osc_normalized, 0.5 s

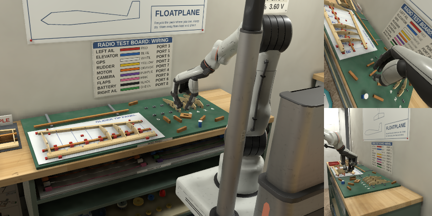R 481 -23 104, 3 2 -100, 84 54 3, 15, tips 21 48 176, 33 85 178, 9 85 178, -14 57 94, -30 55 84. Camera -654 720 669, 80 -45 -40, -47 -88 4

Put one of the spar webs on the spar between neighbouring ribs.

[-0.036, -0.568, -0.173, 0.003, 0.000, 0.008, 0.78, 0.000, 0.000, 0.000, 0.000, 0.000, 0.000, 0.000, 0.000, 0.000, 0.000, 0.000, 0.000, 0.000, 0.000, 0.000]
